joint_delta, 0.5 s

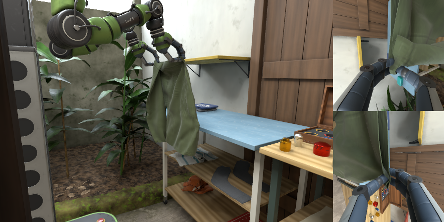R joints -15 -13 130 -3 -97 6, 505 -129 1151, 86 12 -50, 50 7 87, 0, tips 0 -8 146, 12 6 147, -12 4 147. L joints -18 -12 129 -3 -97 9, 505 109 1152, 86 -12 -50, -49 7 -87, 0, tips 0 20 143, 12 5 144, -12 3 146. Torso joints 834. Base. Camera -25 -926 1073, 49 85 -18, 87 -50 0

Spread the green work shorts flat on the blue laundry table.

R502499501501501499500t500528484i500479489m500477488 L501500501498500498500t500482494i500514492m500516490 B500500500
